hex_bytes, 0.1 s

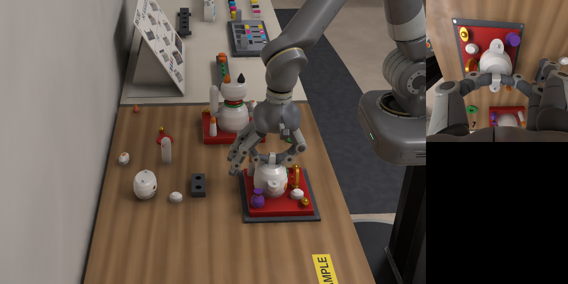R 141 799 1141, -5 100 0, -100 -5 -5, 10, tips 0 -19 156, 30 94 176, 0 14 158, -30 94 176. Base. Camera 904, 0 54 84, 100 0 0

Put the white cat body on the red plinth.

8027F97E6800800800FFF8007B281580080080080086C820800800800800800800
